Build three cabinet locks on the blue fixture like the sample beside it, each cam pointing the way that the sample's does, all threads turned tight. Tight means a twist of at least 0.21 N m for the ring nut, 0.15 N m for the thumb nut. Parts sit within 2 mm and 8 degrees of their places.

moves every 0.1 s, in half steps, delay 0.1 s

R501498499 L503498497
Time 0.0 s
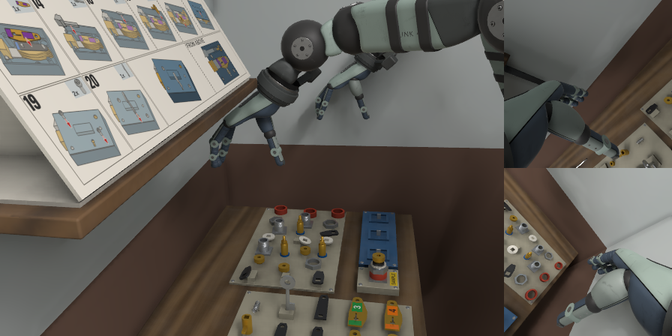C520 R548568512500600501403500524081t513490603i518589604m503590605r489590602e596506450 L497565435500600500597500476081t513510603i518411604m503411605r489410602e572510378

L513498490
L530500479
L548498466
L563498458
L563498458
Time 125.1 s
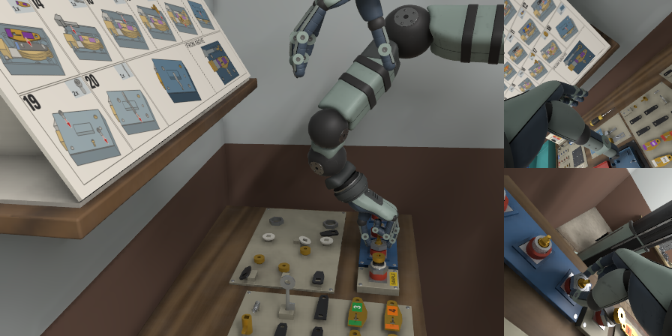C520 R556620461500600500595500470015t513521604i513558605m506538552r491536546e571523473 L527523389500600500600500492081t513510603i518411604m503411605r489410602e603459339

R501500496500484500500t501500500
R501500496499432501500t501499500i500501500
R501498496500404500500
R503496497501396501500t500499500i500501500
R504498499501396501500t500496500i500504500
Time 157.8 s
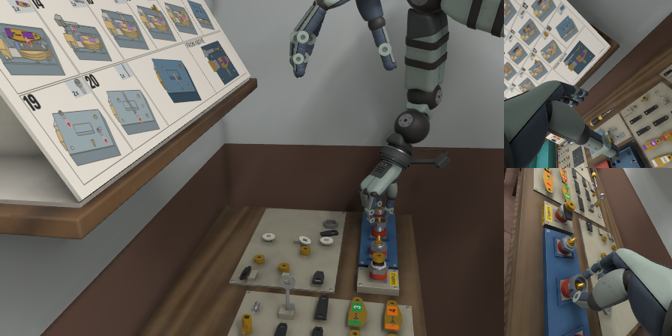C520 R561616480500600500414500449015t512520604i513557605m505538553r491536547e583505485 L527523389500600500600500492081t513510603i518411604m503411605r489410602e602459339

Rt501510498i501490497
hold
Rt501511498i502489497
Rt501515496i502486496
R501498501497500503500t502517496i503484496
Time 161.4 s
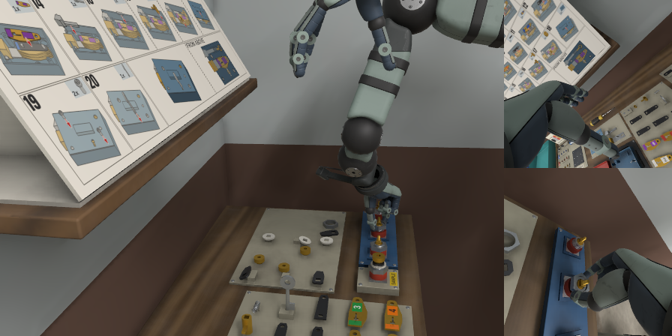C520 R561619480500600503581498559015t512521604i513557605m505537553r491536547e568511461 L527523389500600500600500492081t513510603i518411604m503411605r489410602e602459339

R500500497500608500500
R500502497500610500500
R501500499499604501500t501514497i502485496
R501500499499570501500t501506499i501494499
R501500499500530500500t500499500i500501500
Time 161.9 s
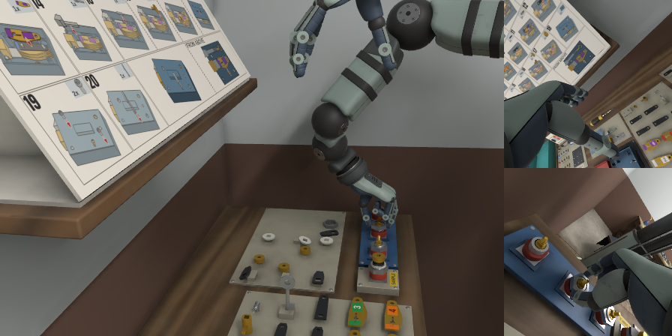C520 R561619480502600501595499468015t512520604i513558605m505537553r491536547e574520478 L527523389500600500600500492081t513510603i518411604m503411605r489410602e603459339

hold
R501500496500502500500t501499500i500501500
hold
Rt500498500i500502500
Rt500495500i500505500m500499502r500499502
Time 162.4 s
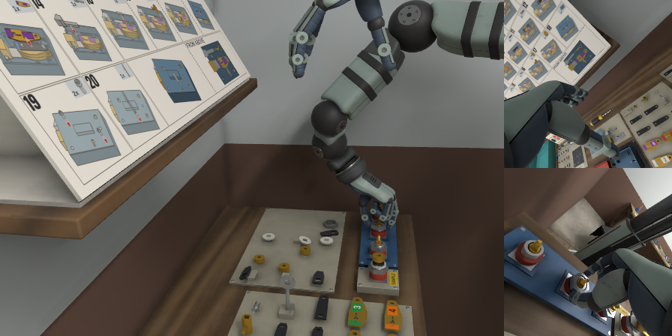C520 R561619480502600501592498461018t513519604i513560605m505537553r491536547e576522481 L526523389500600500600500492081t513510603i518411604m503411605r489410602e602459339

Rt500495500i500505500m500500505r500498505
Rt500497500i500503500m500500505r500498506
R503498497m500500505r500498505
Rm500500505r500500504
hold
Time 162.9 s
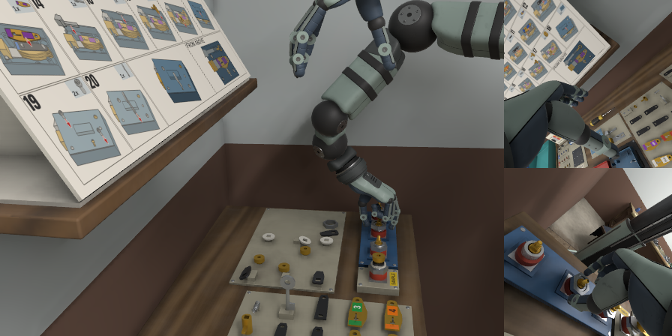C520 R561620480502600501592498461024t513514604i513565605m505537559r491533553e576522481 L527523389500600500600500492081t513510603i518411604m503411605r489410602e603459339

Rm500500503r500500502
hold
R503498497500480500500
R503498497500440500500
R501496496497408500500
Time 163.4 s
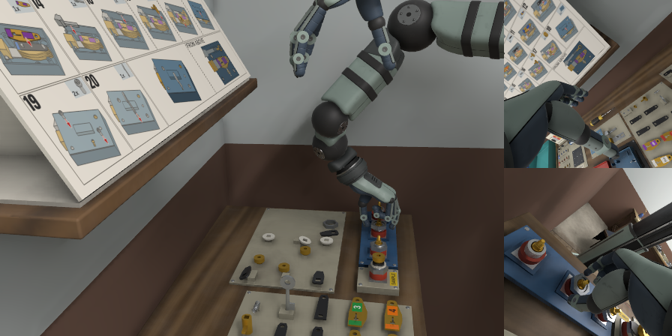C520 R561620480502600501596498472025t513514604i513565605m505537562r491533555e575521480 L527523389500600500600500492081t513510603i518411604m503411605r489410602e603459339

R501496496497396500500
R503496497499396501500
R503496500499396501500
R503498500500398500500
R501498499500398500500
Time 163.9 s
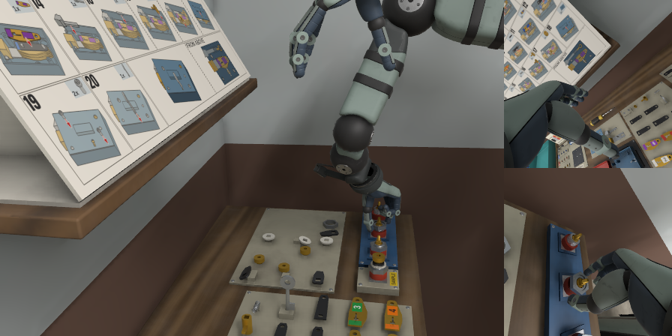C520 R561619480501600500577499564025t513514604i513565605m505537562r491533555e568512464 L527523389500600500600500492081t513510603i518411604m503411605r489410602e603459339

R501498499499396501500
R501498499499396501500
R501498499499398501500
R501498499499398501500e504490504
R501498499499402501500
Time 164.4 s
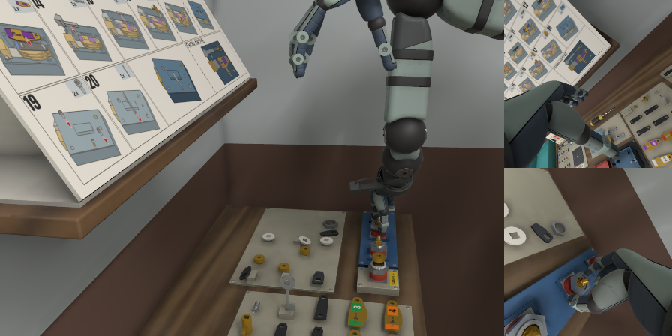C520 R562619480501600500490500600025t513514604i513565605m505537562r491533555e567506455 L527523389500600500600500492081t513510603i518411604m503411605r489410602e603459339

R500498500499414501500
R500498500499422501500e519488545
R501498499499432501500
R501498499501440501500
R501498499500444500500
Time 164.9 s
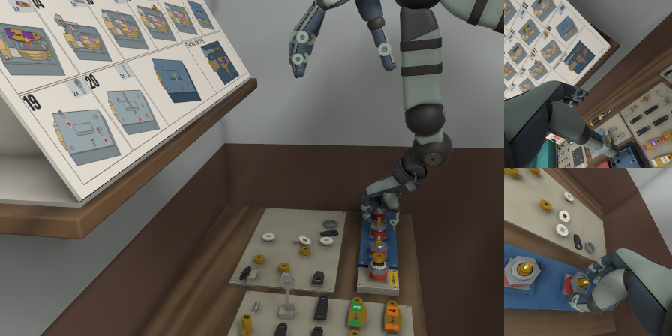C520 R562619480501600500425501567025t513514604i512565605m505537562r491533555e572503465 L527523389500600500600500492081t513510603i518411604m503411605r489410602e602459339

R501498499500446500500
R501498499499444501500
R499498499499440501500
R497496497499436501500
R499496496499428501500
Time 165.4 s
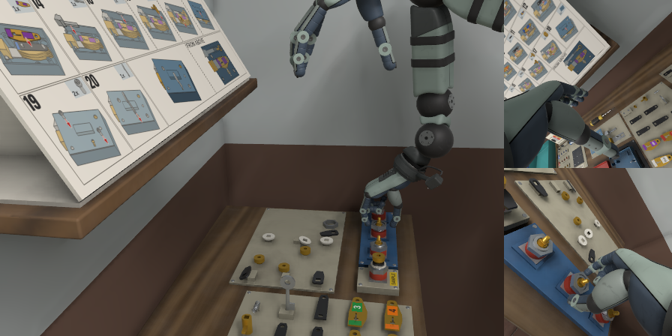C520 R562619481501600500402501520025t513514604i513565605m505537562r491533555e583503483 L527523389500600500600500492081t513510603i518411604m503411605r489410602e602459339

R500498497499412501500
R501498499499400501500
R501498499501396501500t500505500i500495500m500500499
R501498499501416501500t500501500i500499500m499500500
R503498497500458500500t500504500i500496500m499500500
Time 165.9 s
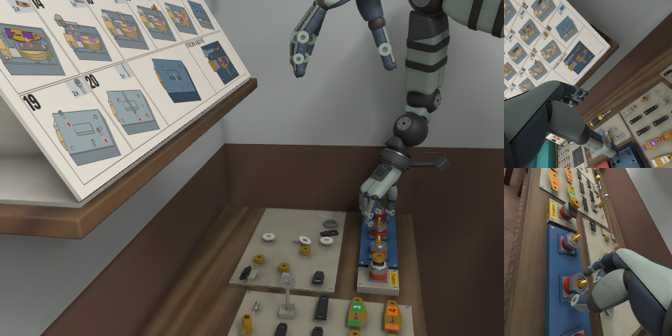C520 R561618481500600501421500438022t513516604i513563605m505537562r491533555e585506488 L527523389500600500600500492081t513510603i518411604m503411605r489410602e602459339

R503498494499488499500t500504500i500495500m500500501
Ri500495500
Rt500501500i500499500
Rt500506499i501493499m500500499r500500499
Rt501513497i502486497m500500497r500500498
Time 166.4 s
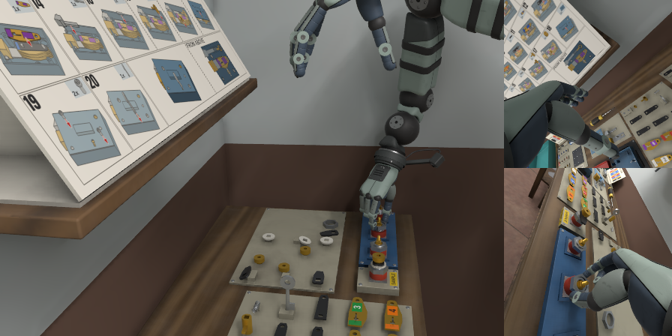C520 R561618480500600500429500430017t513519605i513560606m505537563r491533555e584507487 L527523389500600500600500492081t513510603i518411604m503411605r489410602e602459339

R501498499t501517495i502482494
R501498499500520500500m500500497r500500497
R501500499501560501500t502518495i503481494m500500497
R501500499501592501500i503482495r500500498
R504500499500602500500m500500497r500500498
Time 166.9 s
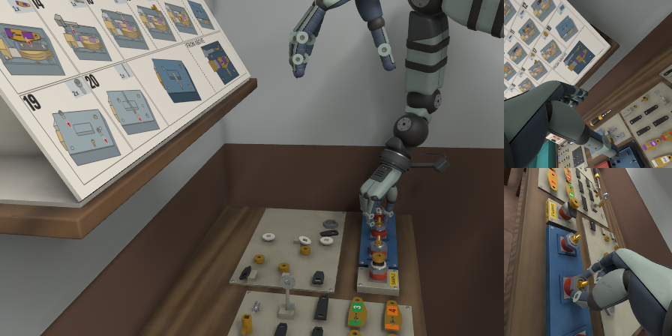C520 R561618480500600500411500454014t512521604i513557605m505537558r491533552e585506488 L527523389500600500600500492081t513510603i518411604m503411605r489410602e602459339

R504500499500594500500r500500498
R503500497501578499500
R503502497501568499500m500500498r500501498
R503502497500564500500
R504502499500558500500
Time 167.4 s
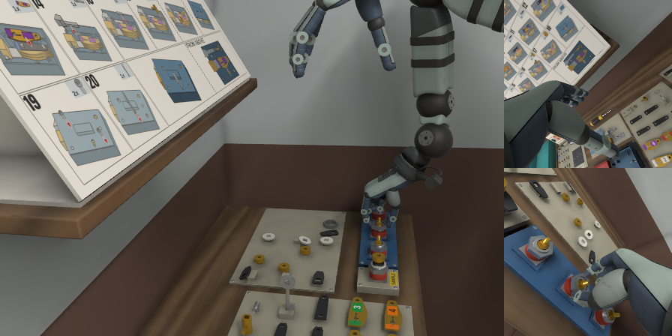C520 R561619480500600500403500525014t512522604i513558605m505537556r491534549e583503484 L527523389500600500600500492081t513510603i518411604m503411605r489410602e602459339

R503502497500554500500m500501498r500501499
R503500497501552499500
R503500497501556499500
R503502497500564500500
R503500497500572500500t504516495r500501499e473520450
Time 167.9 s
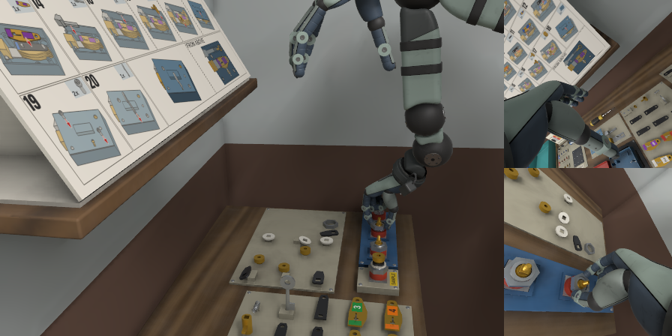C520 R561619480500600500433500574014t512522604i513559605m505538553r491535548e572503467 L527523389500600500600500492081t513510603i518411604m503411605r489410602e602459339

R503500497501580499500
R503502497500592497500
R503502497499600499500
R503502497500604500500
R501500499501606499500
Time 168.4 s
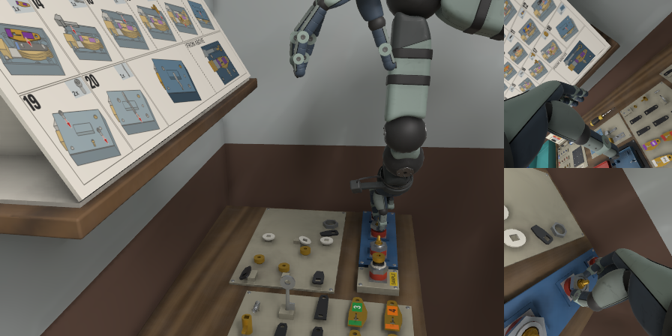C520 R561619480499600500509500600014t513522604i513559605m505538553r491536547e568506458 L527523389500600500600500492081t513510603i518411604m503411605r489410602e603459339

R500500497499606499500
R500502497499604499500
R503502497500602500500
R503500497500602500500
R501500499500604500500
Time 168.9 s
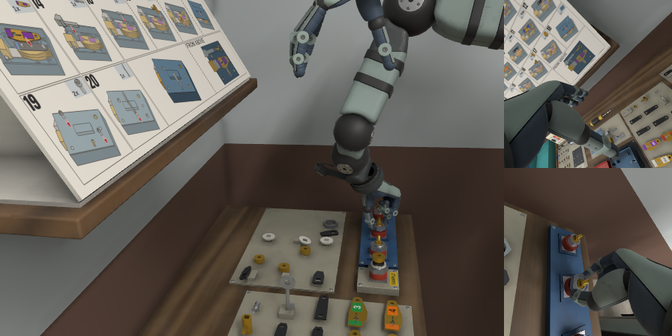C520 R561619480500600501588500548014t514521604i513558605m505538553r491536547e569513465 L527523389500600500600500492081t513510603i518411604m503411605r489410602e603459339

R501502499499604501500
R501502499499604501500
R501500499500584500500t500510498i501489498
R501500499500546500500t500501500i500499500
R503500497500494500500t500499500i500501500
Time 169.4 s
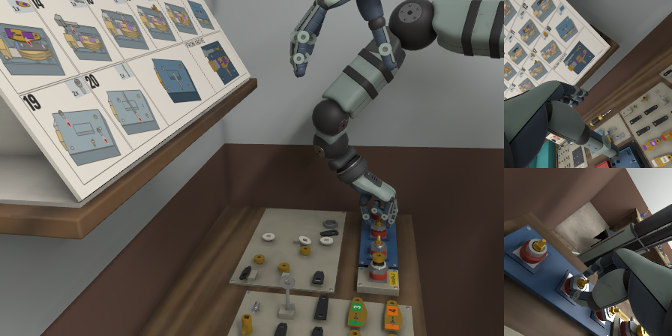C520 R561619480500600500594500467015t514521604i513558605m505538553r491536547e576521481 L527523389500600500600500492081t513510603i518411604m503411605r489410602e603459339

R501500496499440501500
R501498496499406501500t501500500i500501500
R501496496501396501500t500499500i500501500
R504498499501396501500t500496500i501504500
R503498500500396500500t498495500i500504500m500499504r500499504
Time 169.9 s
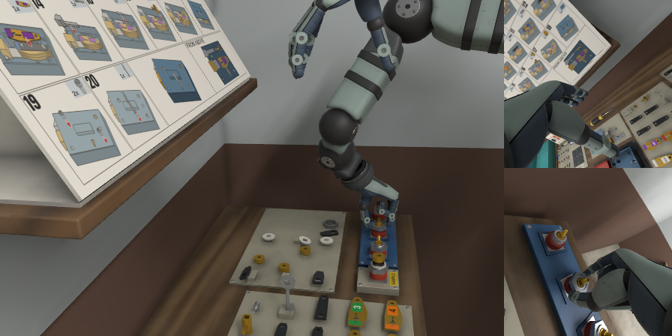C520 R561619479500600500596500529019t515518604i513562606m505538553r491536547e570516471 L526523389500600500600500492081t513510603i518411604m503411605r489410602e603459339

R501498501500396500500t498495500m500500505
R501498499501396501500t498498500i499501500m500500505r500499504
R503498497501398501500m500500505r500499504
R501498499500398500500m500500504r500499504
R501498499500396500500m500499504r500499504e501486490
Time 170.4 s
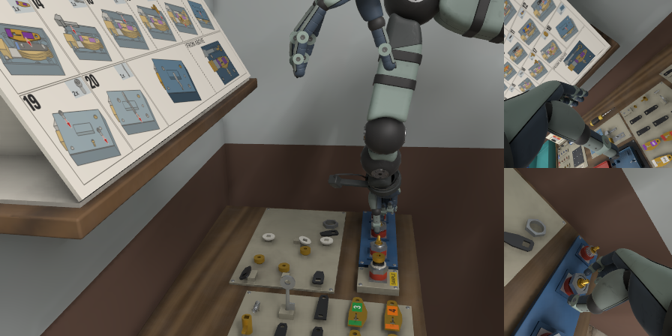C520 R561619480500600500529500596025t513514604i512565606m505537559r491534552e568508458 L527523389500600500600500492081t513510603i518411604m503411605r489410602e603459339

R501498499499396501500
R501498499500404503500
R500498500500416503500
R501498499500424500500e518488538
R501498499500432500500
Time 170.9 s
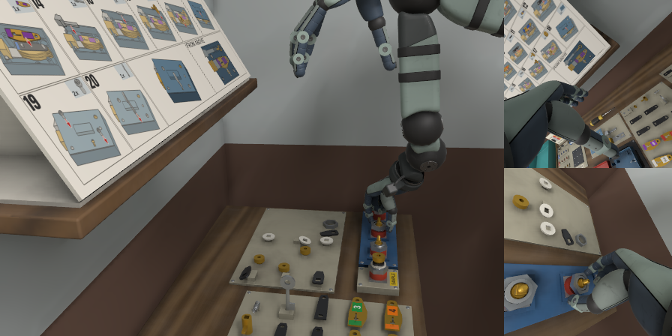C520 R562619480500600500444500583025t512514604i512565606m505536562r491534555e569505461 L527523389500600500600500492081t513510603i518411604m503411605r489410602e603459339

R501498499500440500500
R501498499500446500500
R501498499500446500500
R501498499500444500500
R500498497499438501500
